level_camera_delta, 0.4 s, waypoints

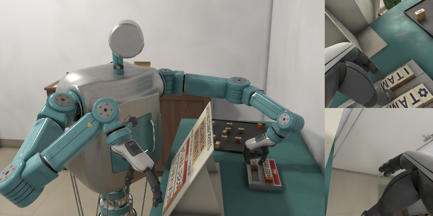R -65 473 732, 0 100 0, 71 0 -71, 96, tips 15 -12 123, 21 106 124, 4 106 125. L 332 604 1112, 4 98 20, 98 -1 -18, 15, tips 15 -26 124, 15 -67 125, 6 -44 67. Base. Camera 650, -1 32 95, 100 3 0

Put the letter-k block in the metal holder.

R500500500 L487478529497479500503t500501500i500498500m500501507
